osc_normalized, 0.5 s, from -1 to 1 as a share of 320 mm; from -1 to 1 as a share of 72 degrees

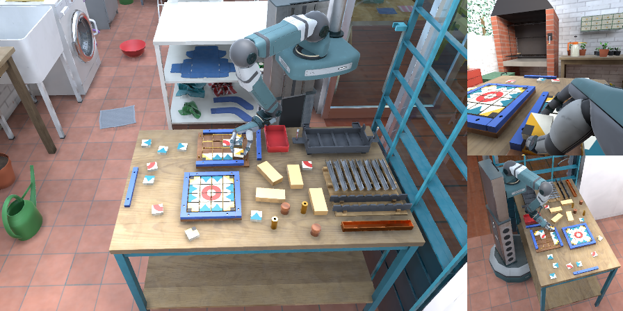R 218 -353 56, 63 -40 -67, -34 -91 22, 23, tips 15 19 124, 15 70 125, 7 44 65. Base. Camera 1234 -684 1067, -69 21 -70, 29 96 0

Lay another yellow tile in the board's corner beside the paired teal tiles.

[-0.009, 0.002, -0.025, -0.022, -0.005, -0.001, 0.85, 0.000, 0.000, 0.000, 0.000, 0.000, 0.000, 0.000, 0.000, 0.000, 0.000, 0.000, 0.000]
